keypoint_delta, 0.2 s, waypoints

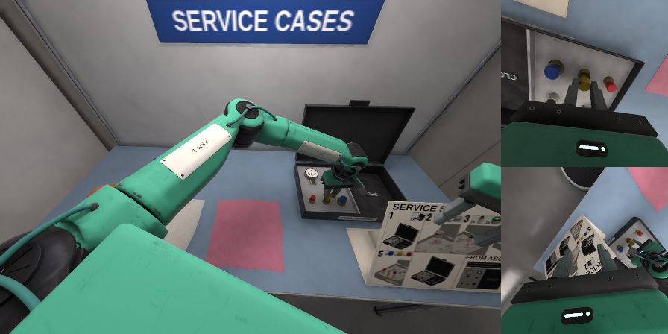R 390 302 134, 0 100 0, -74 0 68, 48. L 322 571 394, 0 100 0, -100 0 -4, 22. Base. Head 23 46. Camera 662, 0 72 70, 100 0 0

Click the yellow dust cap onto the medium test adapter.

R500500500500500500500500500 L500504501509500500493500499 B500500500 E499500
